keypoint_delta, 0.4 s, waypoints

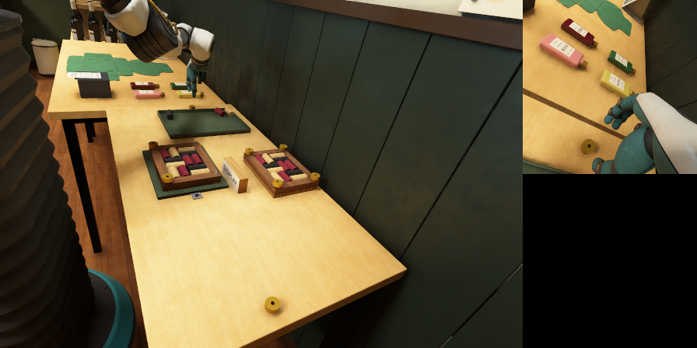R -220 355 1107, 0 100 0, -33 1 95, 50, tips 15 15 124, 23 79 125, 6 80 125, -10 40 66, -21 39 60. Base. Camera 430, 8 53 84, 99 -15 0

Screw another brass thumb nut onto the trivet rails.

R499559502500500499500500499t500500500i500500500m500500500r500500500l500500500 B500500500
